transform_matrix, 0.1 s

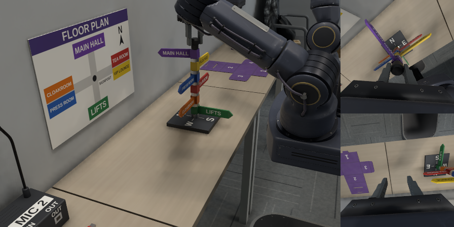R 411 -342 1067, 0 0 -100, 0 100 0, 52. L 473 -52 1067, 0 0 -100, -65 -76 0, 33. Base. Camera 17 1063 1381, 41 -80 -44, -90 -44 -4
right matrix: -1.000 -0.001 0.001 0.411 -0.001 1.000 0.002 -0.342 -0.001 0.002 -1.000 1.067; gripper: 0.052
left matrix: 0.761 -0.649 -0.003 0.473 -0.649 -0.761 0.001 -0.052 -0.003 0.002 -1.000 1.067; gripper: 0.033
base: 0.000 0.000 0.000

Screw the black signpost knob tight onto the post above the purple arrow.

right matrix: -1.000 -0.001 0.001 0.411 -0.001 1.000 0.001 -0.342 -0.001 0.001 -1.000 1.067
left matrix: 0.761 -0.649 -0.004 0.473 -0.649 -0.761 0.001 -0.052 -0.004 0.002 -1.000 1.066; gripper: 0.045
